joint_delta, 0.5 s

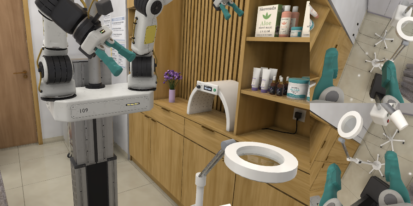R joints -7 10 -16 100 -124 -61 -70, 518 -103 1464, 39 65 -66, 67 -69 -28, 72. L joints -29 31 -128 93 -116 -93 -86, 284 482 1614, 61 24 -76, 13 -97 -20, 72. Torso joints 952. Camera 1055 -331 1520, -84 49 -25, 50 87 1

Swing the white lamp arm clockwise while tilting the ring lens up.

R422600538477524597735500
